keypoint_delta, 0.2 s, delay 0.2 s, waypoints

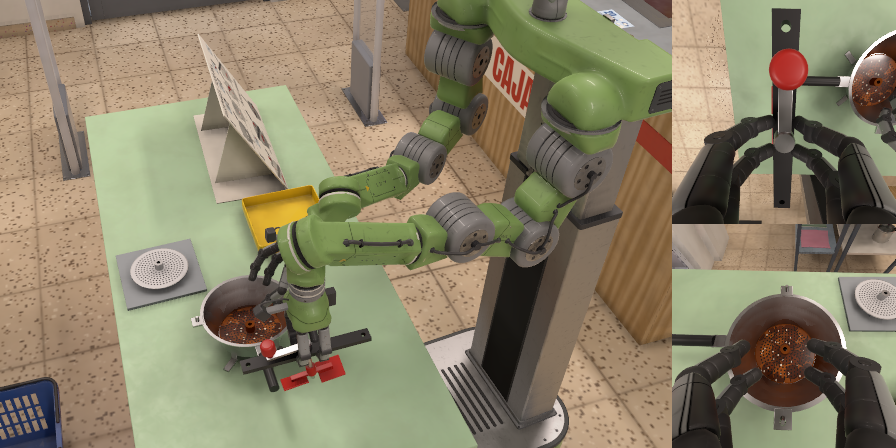R -125 1126 1062, -58 78 -22, -37 -1 93, 63, tips 18 -45 147, 18 33 147, -18 32 147, -18 -35 147. L -34 1047 846, 0 100 1, -32 -1 95, 17, tips 18 16 146, 18 -17 146, -18 -17 146, -18 16 146. Base. Camera 2067, 1 67 75, 100 -2 0

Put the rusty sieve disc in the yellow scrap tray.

R466499492501506523518508473t500519500i500490500m500492500r500511500 L501500498505500484495499512t500470483i500543472m500543472r500458472 B501499500
